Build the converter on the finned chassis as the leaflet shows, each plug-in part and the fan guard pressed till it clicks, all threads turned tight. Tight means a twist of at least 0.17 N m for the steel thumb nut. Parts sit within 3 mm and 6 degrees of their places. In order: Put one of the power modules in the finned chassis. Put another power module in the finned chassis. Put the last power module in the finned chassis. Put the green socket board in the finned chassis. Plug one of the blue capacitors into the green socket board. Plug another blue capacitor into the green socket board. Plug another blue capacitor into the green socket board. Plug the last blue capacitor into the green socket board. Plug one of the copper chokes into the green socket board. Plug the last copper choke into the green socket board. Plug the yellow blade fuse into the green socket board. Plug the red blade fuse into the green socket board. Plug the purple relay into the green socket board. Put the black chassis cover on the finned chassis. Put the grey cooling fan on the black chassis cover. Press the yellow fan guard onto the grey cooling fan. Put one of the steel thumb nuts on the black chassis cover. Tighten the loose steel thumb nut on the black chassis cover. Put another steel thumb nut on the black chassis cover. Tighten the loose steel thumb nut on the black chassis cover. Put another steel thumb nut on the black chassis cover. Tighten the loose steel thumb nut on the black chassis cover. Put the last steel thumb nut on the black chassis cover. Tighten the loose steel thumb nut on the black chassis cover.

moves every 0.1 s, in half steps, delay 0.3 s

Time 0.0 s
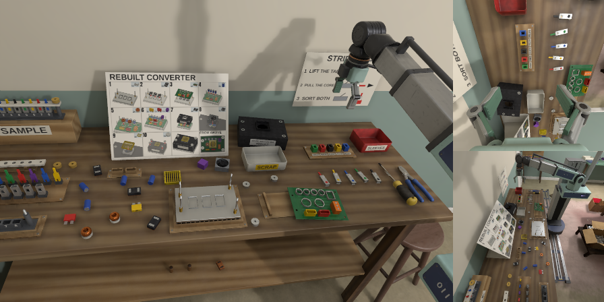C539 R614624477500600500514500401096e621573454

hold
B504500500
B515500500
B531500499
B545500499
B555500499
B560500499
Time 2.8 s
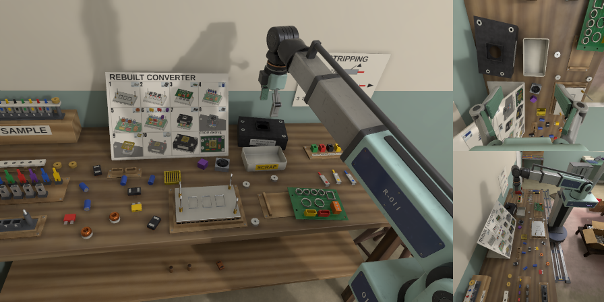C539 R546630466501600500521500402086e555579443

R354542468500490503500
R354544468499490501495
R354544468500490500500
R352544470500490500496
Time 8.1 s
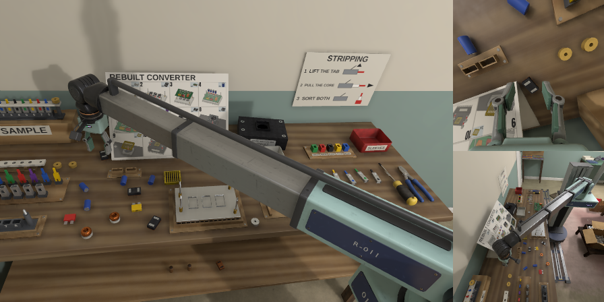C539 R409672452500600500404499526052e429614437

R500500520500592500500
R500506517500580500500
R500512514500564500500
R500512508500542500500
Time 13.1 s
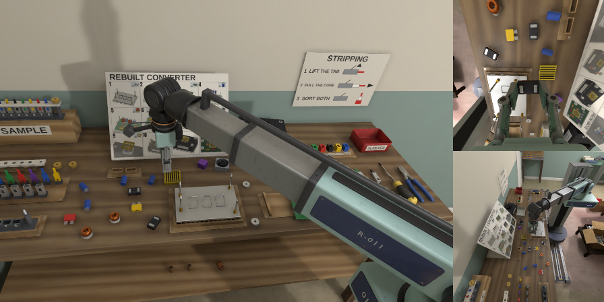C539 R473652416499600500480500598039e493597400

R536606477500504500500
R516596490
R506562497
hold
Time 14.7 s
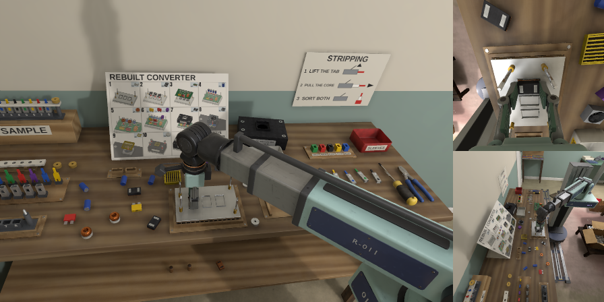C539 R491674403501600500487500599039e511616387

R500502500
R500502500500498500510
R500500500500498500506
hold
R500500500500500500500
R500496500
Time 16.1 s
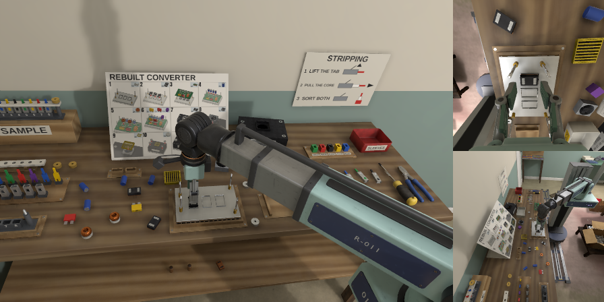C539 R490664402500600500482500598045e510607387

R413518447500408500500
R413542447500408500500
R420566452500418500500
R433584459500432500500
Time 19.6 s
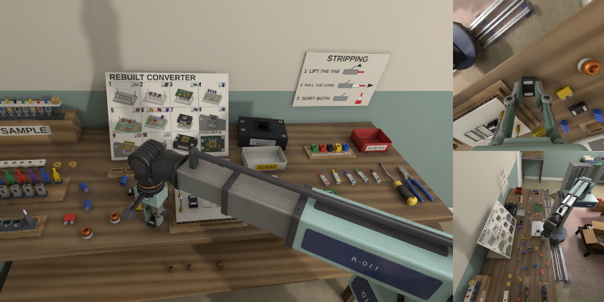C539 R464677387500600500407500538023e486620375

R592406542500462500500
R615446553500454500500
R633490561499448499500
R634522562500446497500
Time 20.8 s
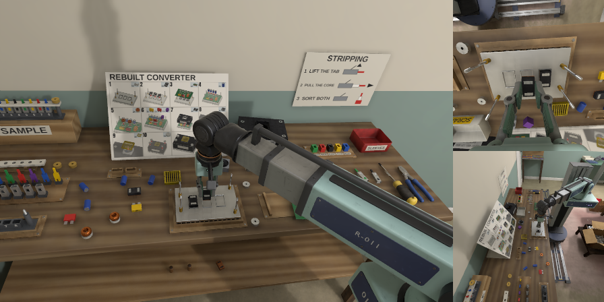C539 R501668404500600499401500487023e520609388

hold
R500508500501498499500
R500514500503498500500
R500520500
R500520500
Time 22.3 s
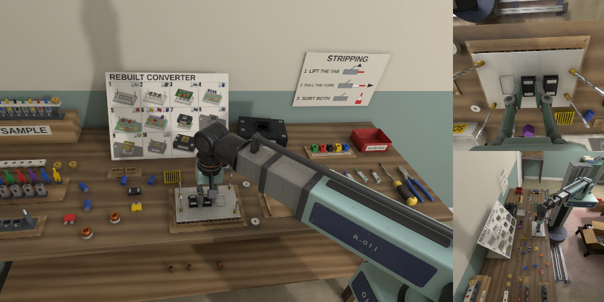C539 R502674404500600500401500486023e521616388

R500496500
R499474501
R493446501
R474414505
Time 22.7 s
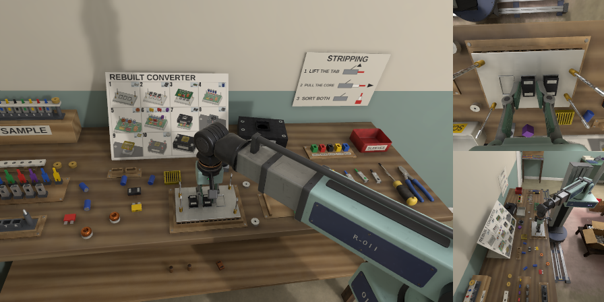C539 R502674404500600500401500485029e521616388

R453394509500498500507
R419402517
R389422523500496500513
R366452528500496500500
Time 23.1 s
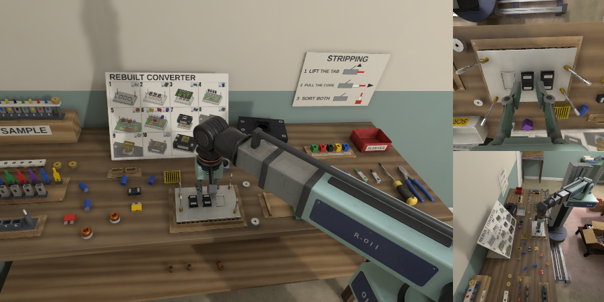C539 R501670404500600500401500485029e520611388

R352476531499494499507
R348490532
R347500531500496500503
R349514531
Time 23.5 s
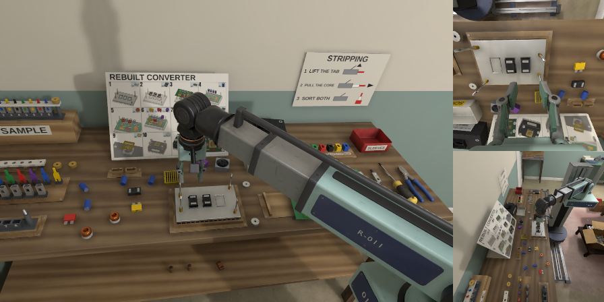C539 R486654407500600501401500483042e506599392

R355534528
R376568524
R405596519
R440600510
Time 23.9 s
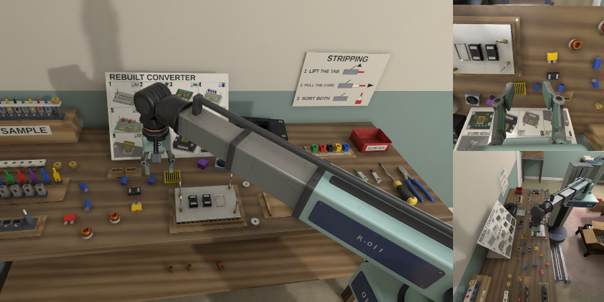C539 R465653412501600500402501481053e483598398

R469590505
R487558504
R496532501
hold
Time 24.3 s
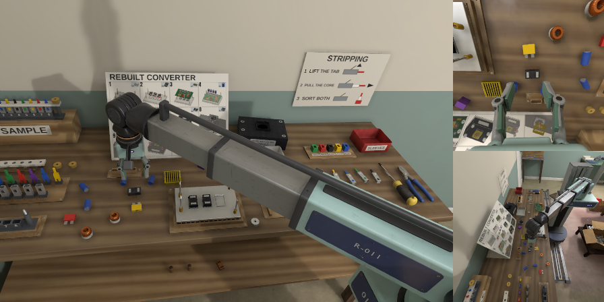C539 R446666416501600500402501481052e466609402

hold
R500500500500498500500
hold
hold
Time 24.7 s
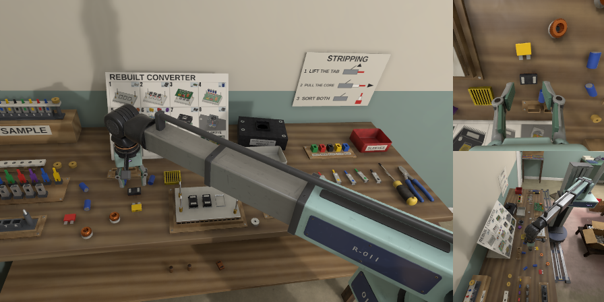C539 R444673416500600500402500481053e465615402

hold
R500520500
R500538500
R500550500499502501500
R500548500
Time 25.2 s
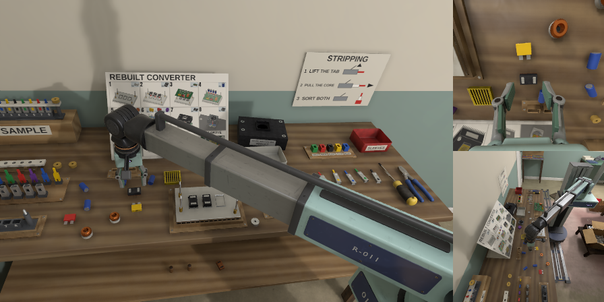C539 R444673416500600500402500480053e465615402

R501534501
R503520500500500500500
hold
R500502500
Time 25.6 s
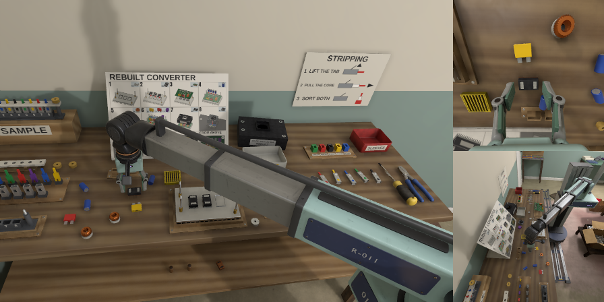C539 R444678416500600500402500481053e465621403

R500500500500500500460
R500500500500500500460
R500500500500500500460
R500500500500500500460
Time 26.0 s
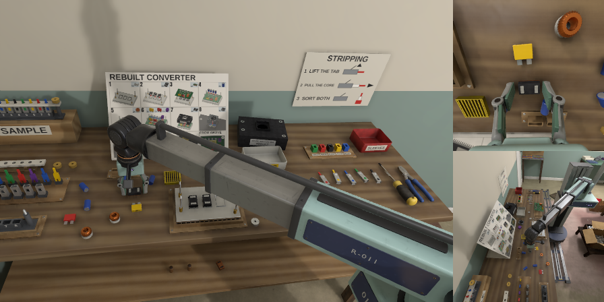C539 R444682416500600500402500481052e465623403

R500500500500500500461
hold
hold
hold
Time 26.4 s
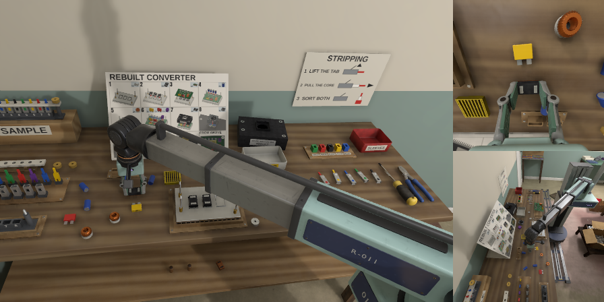C539 R444682416500600500402500481039e465623403

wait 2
R500474500
R504446499500502500500
R517408498500510500500
R533386494500522500500
R555380491500538500500
R579392488500552500500
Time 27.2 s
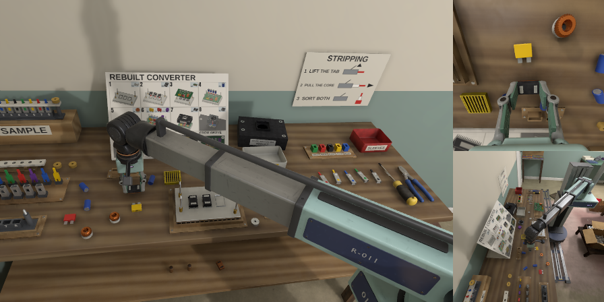C539 R444677416500600500402500481039e465620403

R602416485500568500500
R621438481500580500500
R631460480499588499500
R635476479499592499500
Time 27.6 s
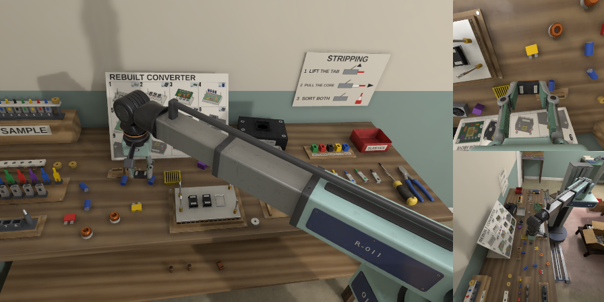C539 R453660415499600500400499502039e472605401

R635486479499592499500
R635492479500592500500
R635494479500592500500
R633498480500592500500
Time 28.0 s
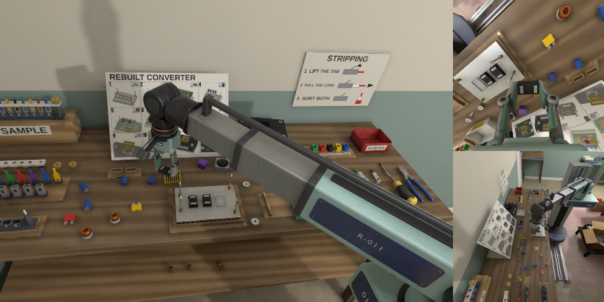C539 R473653412500600500411500547039e491598397

R629512479499592499500
R622532480500586497500
R604562484500574497500
R579586488501558499500
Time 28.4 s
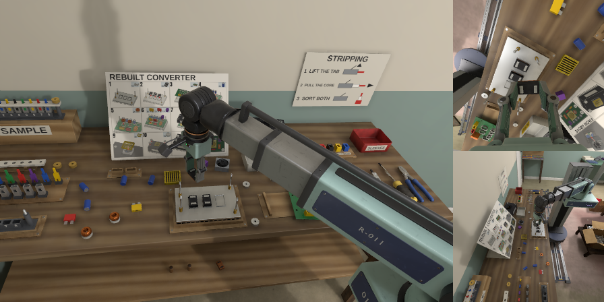C539 R494652409499600500444499583039e511597393

R551594493500538500500
R527584496
R513556499
R504530499
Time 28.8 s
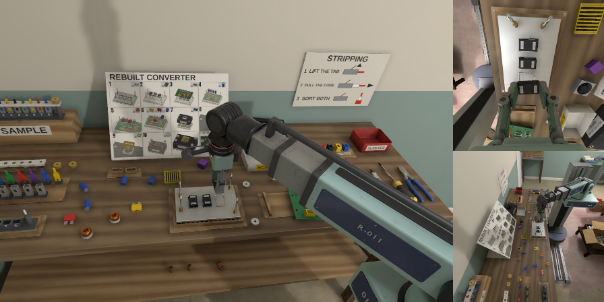C539 R509660406500600500478500597039e527604389

hold
hold
hold
hold
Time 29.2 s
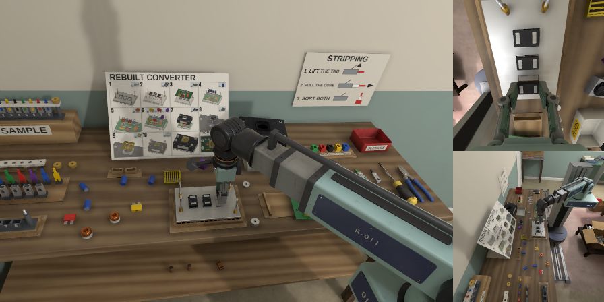C539 R512670406500600500486500599039e530613388

R499506501
R499514501501500499500
R497520500
R497520500
R500518500
R500514500
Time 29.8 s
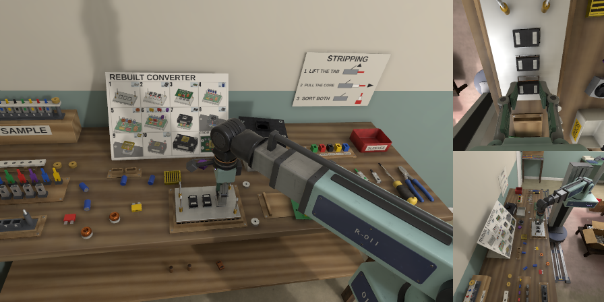C539 R512672406500600500486500599039e530614388

R500510500
hold
R500504500
hold
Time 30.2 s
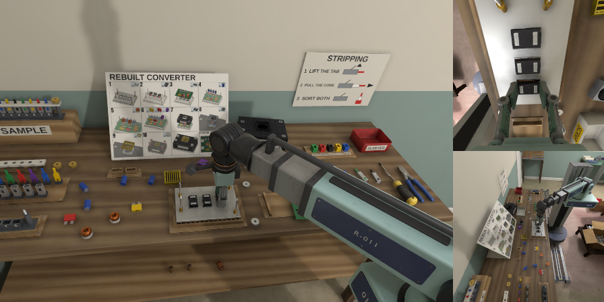C539 R512674406500600501486499599039e530616388

hold
R500502500
R500500500499500499510
R500500500499500499506
hold
R500500500500500500500
R500496500
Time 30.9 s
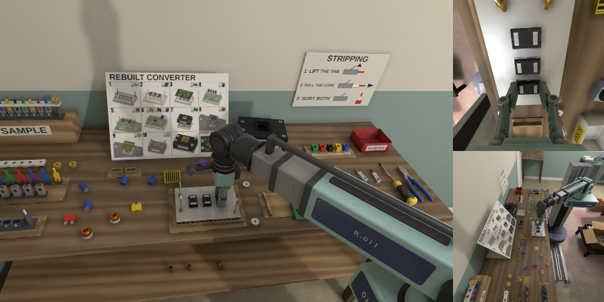C539 R512675406501600500486500599044e530616388

R500476500
R500448500
R500414500
R500392500
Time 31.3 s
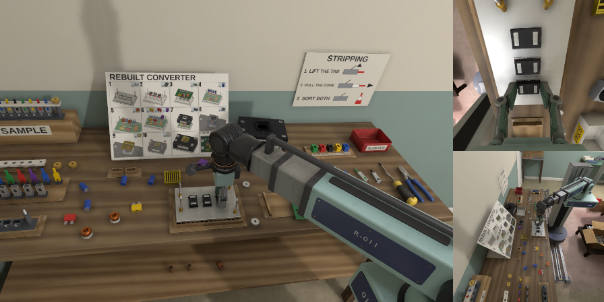C539 R512675406501600500486500599045e529616388

R500394500
R500410500
R500442500
hold
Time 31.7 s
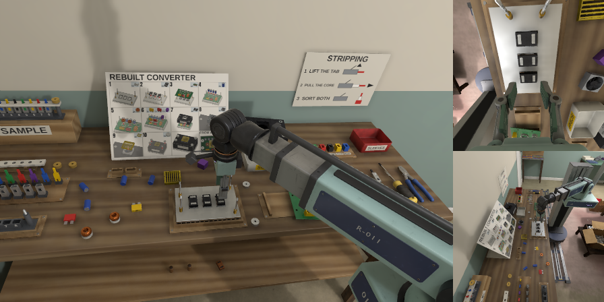C539 R512662406501600500486500599045e529608388

hold
hold
hold
B499500500
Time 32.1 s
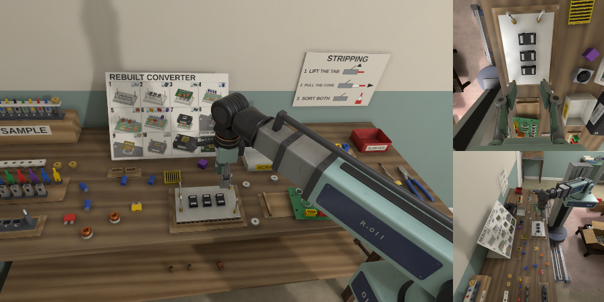C539 R512653406501600500486500599045e529598388

B494500500
B486500500
B476500500
B466500500
B456500500
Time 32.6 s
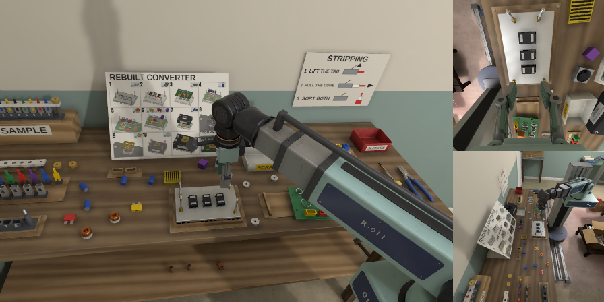C539 R513653406501600500486500599045e530598388

B448500500
B442500500
B437500500
B433500500
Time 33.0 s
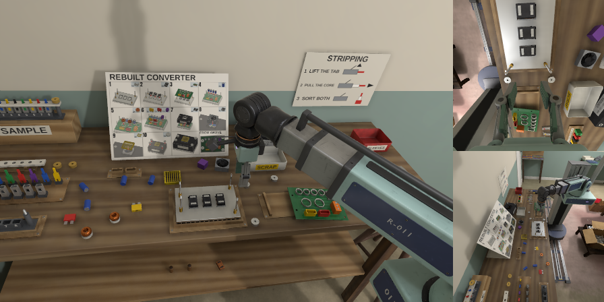C539 R528653408501600500486500599045e543598390

B430499500
B429499500
B430500500
B432500500
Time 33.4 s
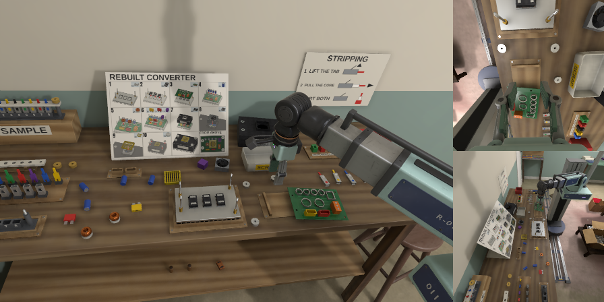C539 R555652412501600500486500599045e569598394

B435500500
B440500500
B447500500
B455500500
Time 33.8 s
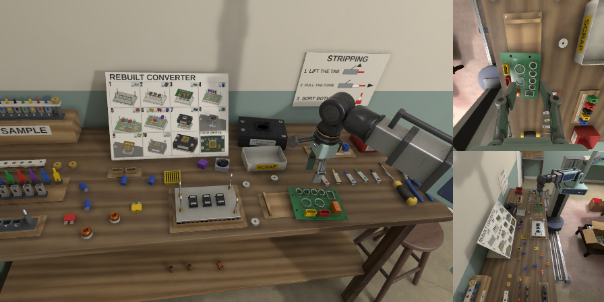C539 R584652416501600500486500599045e598598398

B464499500
B473499500
B483500500
hold
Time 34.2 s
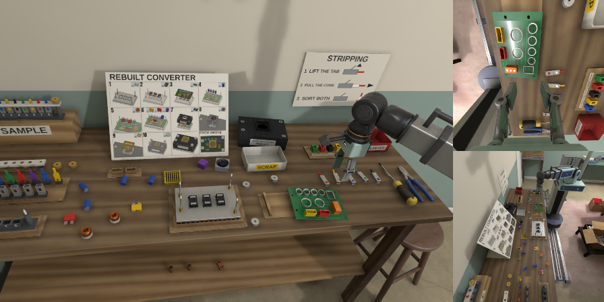C539 R606652419501600500486500599045e621598401

hold
hold
R496506493501482501500 B499500500
R492514489503460503497
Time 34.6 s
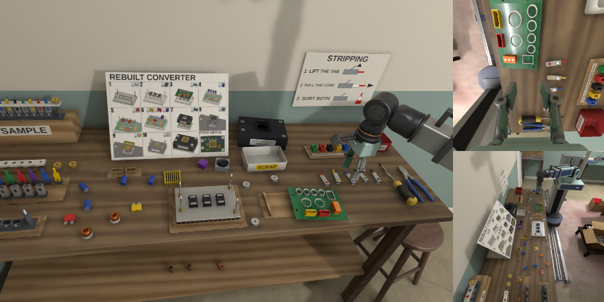C539 R612652420500600500486500599045e629598402

R488524479504438504500
R486530474506422503494
R486532471506414503500
R488532470508410503497
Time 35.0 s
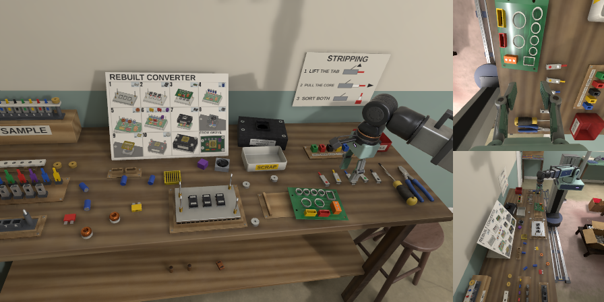C539 R611654419500600501475499597042e629599401

R489534471508410503500
R489534471510410502497
R489532471510410502500
R488532470511410500500
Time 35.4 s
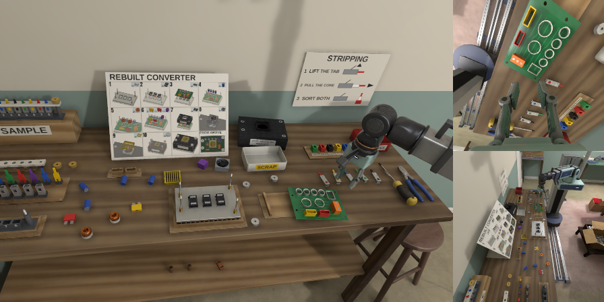C539 R609658415497600503440496580036e629603396

R488534470511410500500
R489534471511412500500
R491536476511424500500
R492536480508440500500
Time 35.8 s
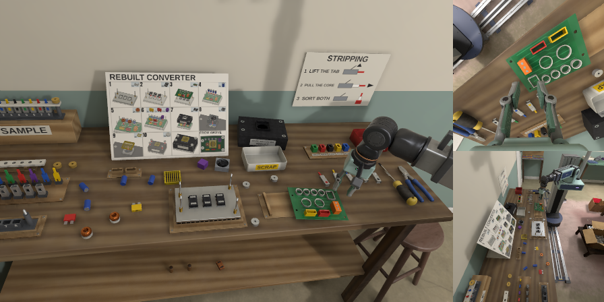C539 R607664410494600507407492536033e630607390

R496526487506462500500
hold
R500506497
hold
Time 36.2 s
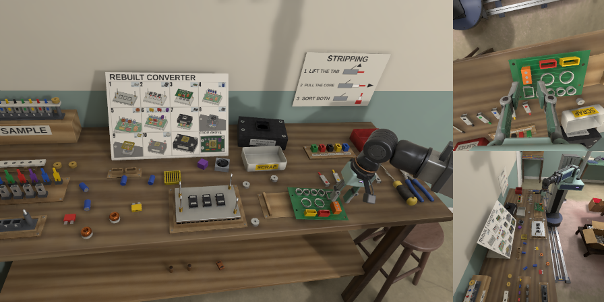C539 R605669406490599510400491497033e631612385

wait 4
R497500500
hold
hold
hold
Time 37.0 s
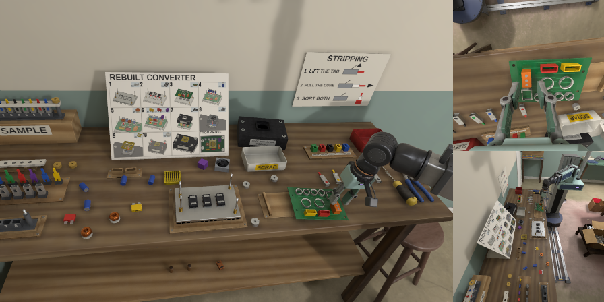C539 R605671405490599510401491491033e631613385

hold
R503518500
R504536499
R504550499
R503550497
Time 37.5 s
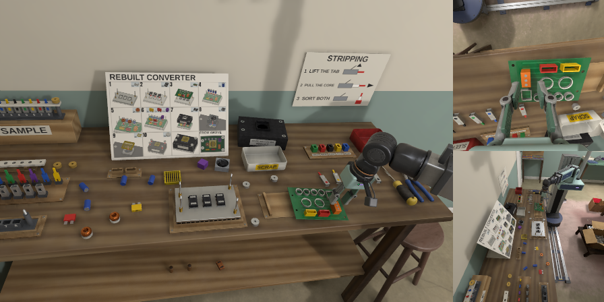C539 R605671405490599510401491491033e631613385

R501536499
hold
hold
hold
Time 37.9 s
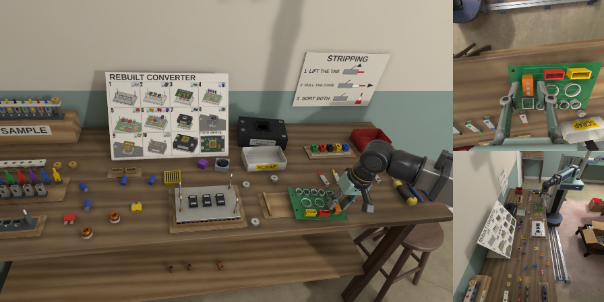C539 R606677405490599510401491491033e631618384

R500500500500502500467
hold
hold
hold
hold
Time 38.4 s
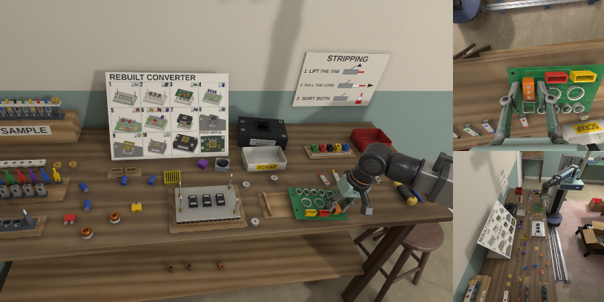C539 R606679405490599510401491492033e631620384

hold
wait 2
R500476500
R494448500499498499500
R479414498
